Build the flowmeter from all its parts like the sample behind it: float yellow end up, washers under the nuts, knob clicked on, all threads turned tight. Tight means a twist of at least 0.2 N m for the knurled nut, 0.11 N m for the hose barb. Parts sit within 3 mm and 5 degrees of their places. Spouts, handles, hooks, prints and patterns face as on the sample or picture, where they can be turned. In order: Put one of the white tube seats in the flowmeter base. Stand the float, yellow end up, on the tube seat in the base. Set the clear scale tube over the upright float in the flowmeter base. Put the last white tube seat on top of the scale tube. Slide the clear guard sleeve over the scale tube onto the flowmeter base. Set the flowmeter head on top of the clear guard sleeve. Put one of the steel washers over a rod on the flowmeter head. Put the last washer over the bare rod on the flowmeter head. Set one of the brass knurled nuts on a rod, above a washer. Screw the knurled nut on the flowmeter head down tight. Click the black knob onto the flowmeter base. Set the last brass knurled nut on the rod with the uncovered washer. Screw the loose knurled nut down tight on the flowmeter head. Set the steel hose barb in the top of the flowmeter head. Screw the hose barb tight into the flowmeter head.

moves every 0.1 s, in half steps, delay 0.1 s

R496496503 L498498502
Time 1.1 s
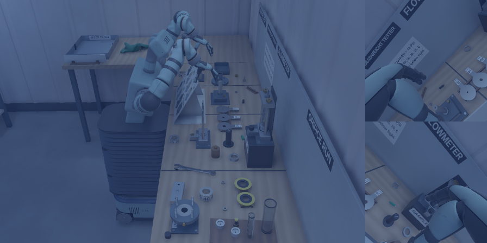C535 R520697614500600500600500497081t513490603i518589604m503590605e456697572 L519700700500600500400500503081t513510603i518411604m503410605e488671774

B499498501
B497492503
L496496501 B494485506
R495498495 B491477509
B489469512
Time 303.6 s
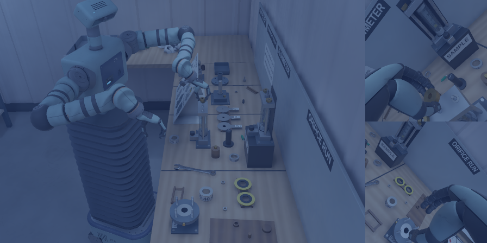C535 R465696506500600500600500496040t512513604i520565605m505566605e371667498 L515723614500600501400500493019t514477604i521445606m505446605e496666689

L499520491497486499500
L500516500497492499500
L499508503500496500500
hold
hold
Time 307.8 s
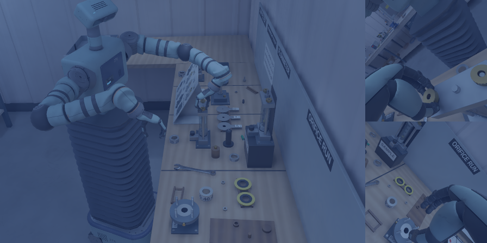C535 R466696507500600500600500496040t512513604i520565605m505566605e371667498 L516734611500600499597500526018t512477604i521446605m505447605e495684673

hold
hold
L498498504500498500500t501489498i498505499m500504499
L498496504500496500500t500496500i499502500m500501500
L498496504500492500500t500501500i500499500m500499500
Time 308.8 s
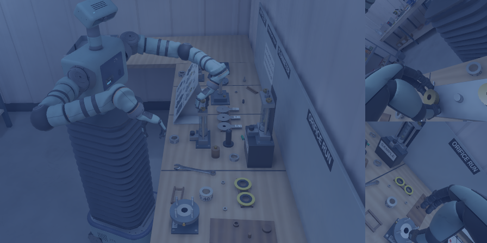C535 R466696507500600500600500497040t512513604i520565605m505566605e371667498 L515734611501600501576499565025t512481605i521443605m505444605e495687682

L499496503498398501500i500498500m500497500
L498496501498398501500
L498498501498398501500
L498498501497400499500i499499500
L498496501497400499500
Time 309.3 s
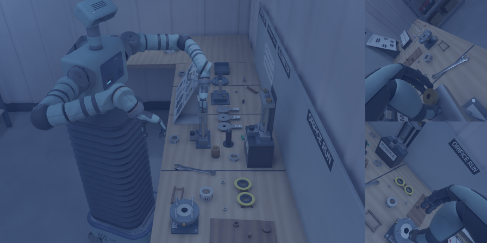C535 R465696507500600500600500497040t512513604i520565605m505566605e371667498 L516734611500600501489499599029t512482605i521441605m505440605e494682703

L498496501498398501500m501499500
L499496503500398500500
L501496502500398500500
L501496502500398500500
L500496500502398499500
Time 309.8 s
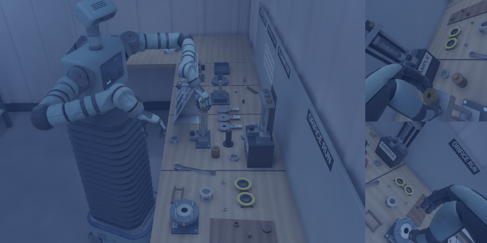C535 R465696507500600500600500496040t512513604i520565605m505566605e371667498 L515734611499600499412499548029t512482605i520440605m506440606e495678699

L500496500502398499500
L499496503502404499500
L498496504503440498500
hold
hold
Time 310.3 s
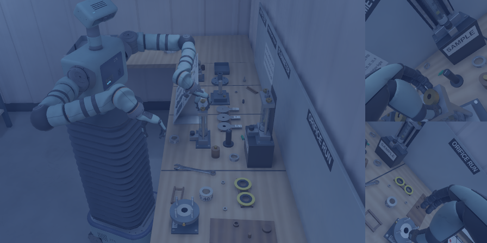C535 R465696506500600500600500497040t512513604i520565605m505566605e371667498 L515734611500600499403500476030t512482605i520440605m506439606e497674680

L500498504500500500500
hold
Lt500497500i500503500m500503500
Lt500495500i500505500m500506500
Lt500495500
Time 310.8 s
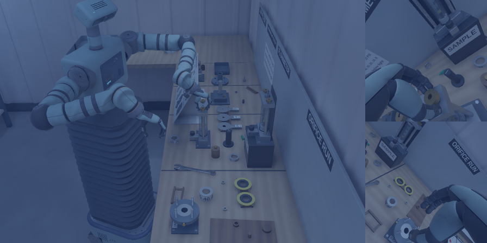C535 R465696507500600500600500497040t512513604i520565605m505566605e371667498 L516734611500600499403500476027t513481605i520441605m506441606e497674679

L498496504t500495500i500505500m500506500
Lt500501500i500505500
Lt501496499i500502500m500503499
Lt501489497i499504498m499505497
Lt501483495i499506497m499507496
L497498502500506500500t501483495i499507498
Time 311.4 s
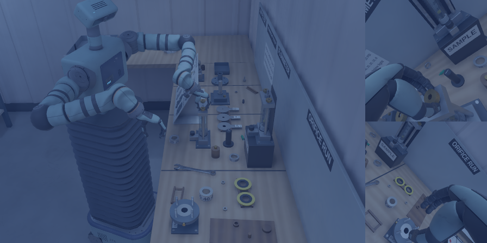C535 R466696507500600500600500497040t512513604i520565605m505566605e371667498 L516734611500600500403500476019t513478604i520445605m505446605e497674679

L499498503500544500500i499508498m500508497
L499496503498582501500
L499496505498600501500
L498498504499604498500
L498498501499604498500
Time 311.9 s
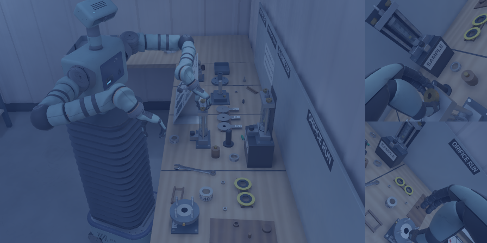C535 R466696507500600500600500497040t512513604i520565605m505566605e371667498 L516734611499600500407499537018t513476604i521445605m505446605e496679693

L497498502500604500500
L497498502500604500500
L497498502498604501500
L497498502498604501500
L497498502498602501500
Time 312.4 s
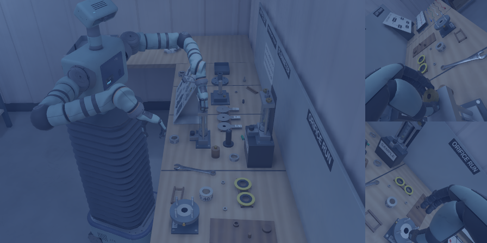C535 R466696507500600500600500496040t512513604i520565605m505566605e371667498 L516734611500600501480499598018t513476604i521445605m505445605e493680704

L497496502498604501500
L497496502500606500500
L497498502499606498500
L495498503499604498500
L495496503500604500500
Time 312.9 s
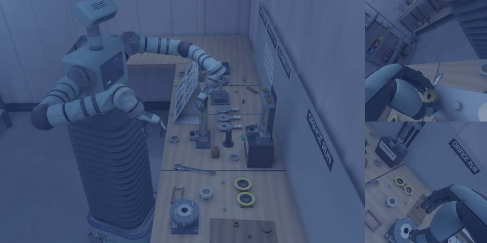C535 R466696507500600500600500496040t512513604i520565605m505566605e371667498 L516734611500600499571501571018t512476604i521446605m505445605e495686690

L495496503500596500500
L495496503501558497500
L496496505501520497500
L496496505502504499500
hold
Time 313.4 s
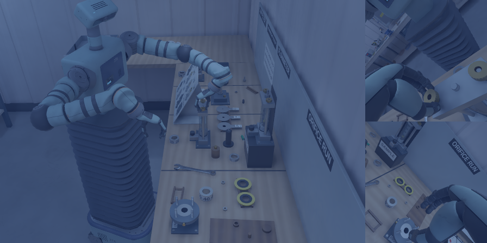C535 R466696507500600500600500497040t512513604i520565605m505566605e370667498 L515734611499600498598501521018t513477604i521446605m505447605e495685671

hold
L498496504502496499500t500488497i499505498m500505498
L498496504502494499500t500496499i499502499m500502499
L496498505502490499500t500501500i500499500m500499500
L498498504502482499500t500501500i500499500m500499500e499510514
